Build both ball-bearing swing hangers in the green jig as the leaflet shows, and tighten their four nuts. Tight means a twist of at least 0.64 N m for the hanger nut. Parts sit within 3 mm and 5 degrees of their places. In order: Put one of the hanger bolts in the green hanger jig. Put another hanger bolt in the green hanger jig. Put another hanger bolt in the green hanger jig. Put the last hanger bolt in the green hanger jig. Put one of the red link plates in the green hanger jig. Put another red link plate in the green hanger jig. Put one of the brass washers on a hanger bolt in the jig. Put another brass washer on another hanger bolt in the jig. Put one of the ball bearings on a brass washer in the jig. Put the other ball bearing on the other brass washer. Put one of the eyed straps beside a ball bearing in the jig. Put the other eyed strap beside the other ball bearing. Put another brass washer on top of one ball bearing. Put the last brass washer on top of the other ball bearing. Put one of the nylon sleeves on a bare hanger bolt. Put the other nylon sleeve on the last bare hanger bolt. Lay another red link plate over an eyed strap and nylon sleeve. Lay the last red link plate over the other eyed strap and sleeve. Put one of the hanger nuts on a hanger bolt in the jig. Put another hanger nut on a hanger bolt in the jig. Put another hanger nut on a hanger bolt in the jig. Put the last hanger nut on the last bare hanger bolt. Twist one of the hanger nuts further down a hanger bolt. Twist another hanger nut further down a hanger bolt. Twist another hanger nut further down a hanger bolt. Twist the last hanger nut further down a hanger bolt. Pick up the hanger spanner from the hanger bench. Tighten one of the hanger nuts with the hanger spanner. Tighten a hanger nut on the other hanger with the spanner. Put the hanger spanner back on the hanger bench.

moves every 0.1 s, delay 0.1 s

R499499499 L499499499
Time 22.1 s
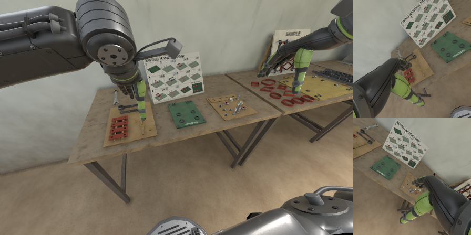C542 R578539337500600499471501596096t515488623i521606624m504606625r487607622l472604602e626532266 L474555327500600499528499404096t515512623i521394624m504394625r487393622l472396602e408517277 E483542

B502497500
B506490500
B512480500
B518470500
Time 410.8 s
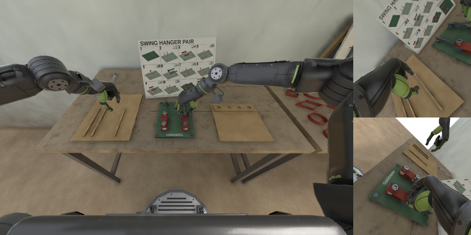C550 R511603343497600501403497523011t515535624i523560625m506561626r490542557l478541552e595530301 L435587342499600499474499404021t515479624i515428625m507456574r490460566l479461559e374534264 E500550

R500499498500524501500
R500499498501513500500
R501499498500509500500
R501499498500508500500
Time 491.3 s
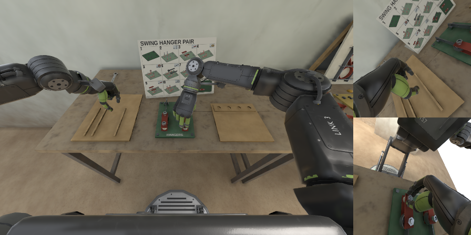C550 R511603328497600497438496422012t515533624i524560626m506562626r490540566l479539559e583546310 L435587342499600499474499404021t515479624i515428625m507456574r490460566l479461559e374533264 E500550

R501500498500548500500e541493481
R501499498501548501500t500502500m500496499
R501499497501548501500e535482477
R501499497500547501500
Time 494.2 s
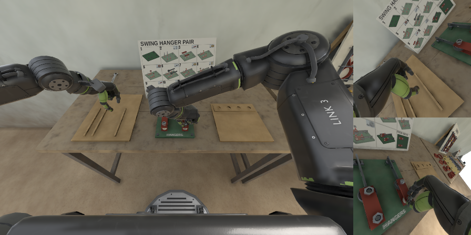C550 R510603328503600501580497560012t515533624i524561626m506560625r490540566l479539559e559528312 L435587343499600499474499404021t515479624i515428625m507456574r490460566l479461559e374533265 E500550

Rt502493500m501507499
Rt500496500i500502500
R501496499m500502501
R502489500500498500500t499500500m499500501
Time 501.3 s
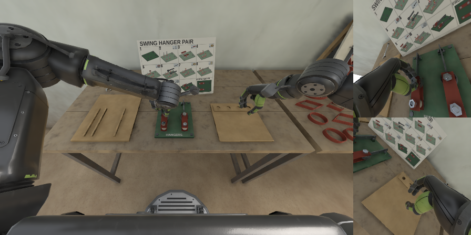C550 R572586334501600499474501597024t515527624i524566625m506566625r490540566l479539559e631541256 L488602344498600503525504403013t515467624i524439625m507438625r490460562l479461556e421524307 E500550

L497499498500547499500t500495499m499503499r500500497l500500498e456502482
L498499499500548499500t500495498i500502499m499504498l500500498
L498499498500546500500t499495498r500499497l500499498e471499483
L498499499500537499500t499494498i500504498m500506498l500499498e486493488
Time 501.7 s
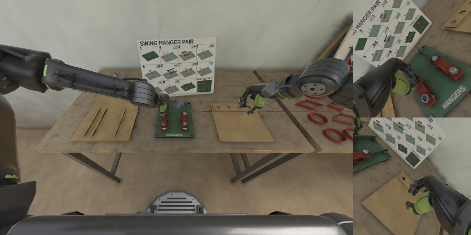C550 R572586334501600499474501597024t515527624i524566625m506566625r490540566l479539559e632541256 L487602343500600503449503414010t516465623i523441625m506439625r490460559l479460553e406524299 E500550

L499499499500528499500i500503499
L499498499500524499500r499499499
L498498500500523499500t498496499m500504499l500499499e494505498
L498498500500524500500t498497499i500501500m500503499r500499499e487524501
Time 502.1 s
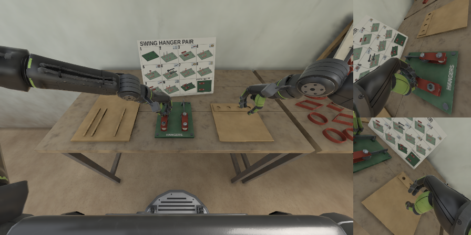C550 R572586334501600499474501597024t515527624i524566625m506566625r490540566l479539559e631541256 L487602343502600502420503440010t516465623i524442624m506439625r490459557l478459552e403523297 E500550

L499499499501524500500r500499500e485540504
L498499499500525499500l501500500e487544504
L498499500500528500500e494547506
L498499500500535500500
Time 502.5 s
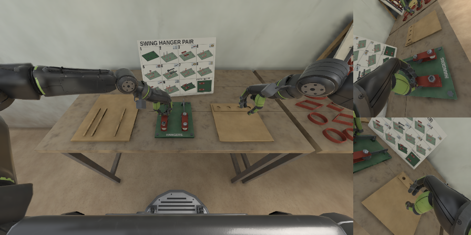C550 R572586334501600499474501597024t515527624i524566625m506566625r490540566l479539559e632541256 L487602343503600501403503475010t516466623i524442624m506439625r490458557l479458551e399541299 E500550

L498499500500542500500
L499499501501546500500t498495499i499501500m500504499
L499499501501547500500t498494499i499502500r500499499
L499499501500547500500t498493498i499502499m500505498
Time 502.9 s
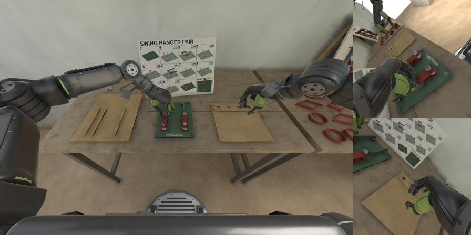C550 R572586334501600499474501597024t515527624i524566625m506566625r490540566l479539559e631541256 L487602344504600499405504531010t516466623i523441625m506439625r490458557l479459551e409552306 E500550

L499499501500547500500
L500499500501547501500t499493498i500504499m500506498l500500499e551495518
L500499500501547501500
L500499501501547501500e553492511
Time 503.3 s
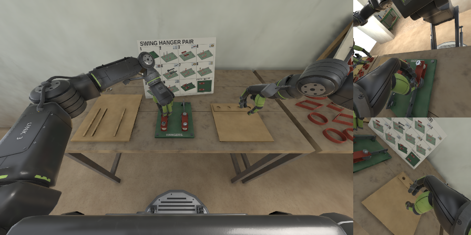C550 R572586334501600499474501597024t515527624i524566625m506566625r490540566l479539559e631541255 L487603344503600496456505590009t516465624i524442625m506439626r490457556l478458551e430552313 E500550

L500499501501547501500
L500499500501546501500e546483502
L500499500501542502500e540474499
L500498500501527502500e526480497
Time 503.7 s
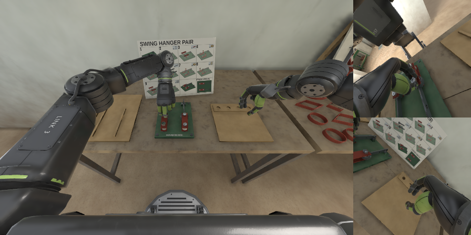C550 R572586334501600499474501597024t515527624i524566625m506566625r490540566l479539559e631541255 L487602344501600495514505599009t516466624i524443625m506440626r490457556l478459551e448545315 E500550

hold
L498499500t498493498i499501499m500504498
Lt498494498
Lt498495499l500500501
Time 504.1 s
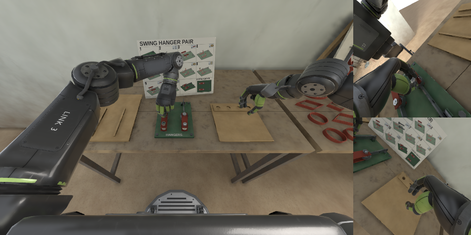C550 R572586334501600499474501597024t515527624i524566625m506566625r490540566l479539559e631541256 L487602344499600495530505595009t515466624i523443624m506440626r490457556l478459551e451543315 E500550

Li500501500r500500501
Lt498496499m500503499
Lt499498500m500501500r500501500
Lt500501500i500499500m500499500r500500499l500500499
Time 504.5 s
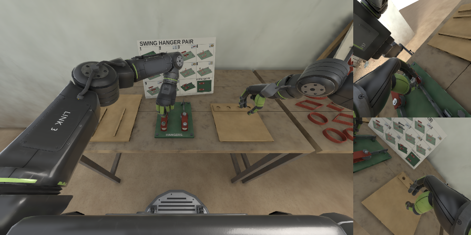C550 R572586334501600499474501597024t515527624i524566625m506566625r490540566l479539559e631541256 L487602344498600495529505595011t515466624i524442625m506439626r490457557l478459551e451543315 E500550

Lt500503500i500497500m500497500
Lt500504500i500495500m500496500
hold
Lm500497500r500500501l501500501
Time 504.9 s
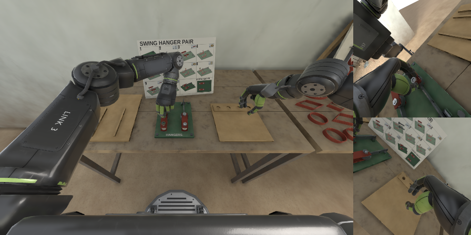C550 R572586334501600499474501597024t515527624i524566625m506566625r490540566l479539559e631541256 L487602344498600496530505595018t515470624i524438625m506435626r490457556l478459551e451543315 E500550

Lt500502499i500498500r500503503l500500501
Lt500502500r500502506l501502505
Li500498500m500500499r500501504l500501503
L499499499501498500500r500500503l501502506
